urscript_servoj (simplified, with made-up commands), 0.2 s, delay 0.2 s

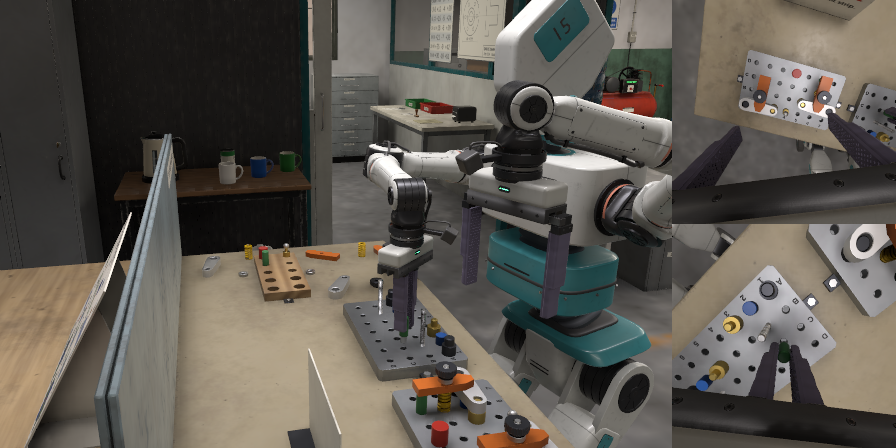R joints 98 1 -93 73 -81 90 135, 469 54 932, 0 0 -100, 89 45 0, 17. L joints 134 44 -118 69 -63 105 -150, 499 360 1126, 0 0 -100, 17 -99 0, 128. Torso joints 317. Base. Camera 1066 963 1476, -42 -86 -30, -90 44 0
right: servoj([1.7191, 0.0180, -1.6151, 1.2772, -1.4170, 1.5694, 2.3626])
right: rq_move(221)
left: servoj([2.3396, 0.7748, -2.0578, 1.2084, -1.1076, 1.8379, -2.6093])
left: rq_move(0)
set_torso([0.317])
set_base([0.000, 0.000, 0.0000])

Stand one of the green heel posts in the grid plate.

right: servoj([1.7126, 0.0215, -1.6201, 1.2832, -1.4221, 1.5624, 2.3645])
right: rq_move(255)
set_base([0.000, 0.000, 0.0001])
